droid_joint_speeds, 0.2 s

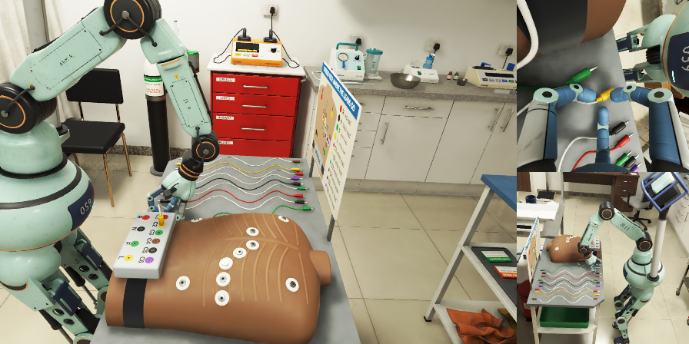R joints 0 41 113 -9 49 -126, 313 -31 7, -49 -12 -86, -63 74 25, 24, tips 0 -20 133, 17 10 133, -17 10 132. Torso joints 303. Base. Camera 538 -828 631, 5 86 -50, 100 -2 6

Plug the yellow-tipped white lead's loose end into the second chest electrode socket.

[-0.01, 0.01, 0.01, 0.00, -0.02, 0.01, 0.90, 0.000, 0.005, 0.000, -0.005, -0.005, 0.000, 0.005, -0.005, 0.000, 0.000, 0.000, 0.000, 0.00]
